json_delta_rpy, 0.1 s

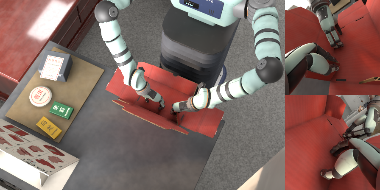R 470 -23 815, 7 0 -100, -3 100 -1, 48, tips 13 9 104, 18 70 105, 4 70 105. L 466 89 839, -6 -6 -100, -55 83 -1, 0, tips 12 -34 104, 18 -43 106, 3 -44 105. Base. Camera 1112 246 2420, -37 -19 -91, -45 89 0

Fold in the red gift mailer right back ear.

{"right": {"grip": 0.58}, "left": {"position": {"x": -0.5, "y": -1.3, "z": -2.3}, "rotation": {"roll": -0.1, "pitch": -1.2, "yaw": 2.0}}}
